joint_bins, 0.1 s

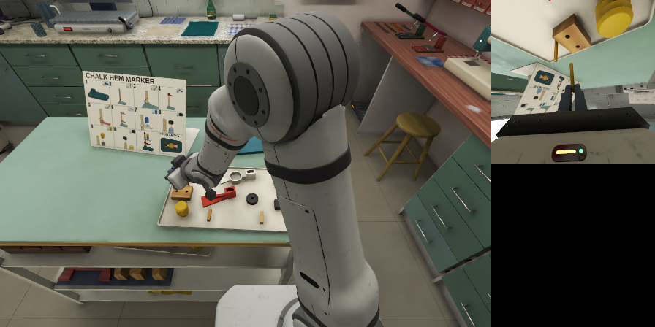R joints -38 22 131 -26 -28 10, 475 378 122, 49 64 -59, -82 57 -6, 6. Torso joints 516. Base. Camera 2 150 667, 68 0 -73, 0 -100 0

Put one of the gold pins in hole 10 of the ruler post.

132 126 128 123 129 116 0 128 128 128 128
